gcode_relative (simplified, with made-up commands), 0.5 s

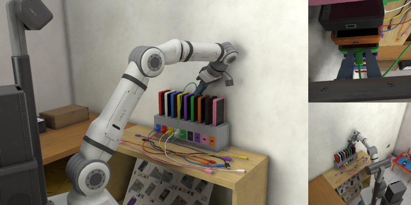R 627 197 236, -16 61 -78, -95 -32 -5, 19. Camera -184 -921 532, 45 86 -24, 88 -47 -4

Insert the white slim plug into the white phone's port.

G91 G1 X0.9 Y-14.7 Z21.3
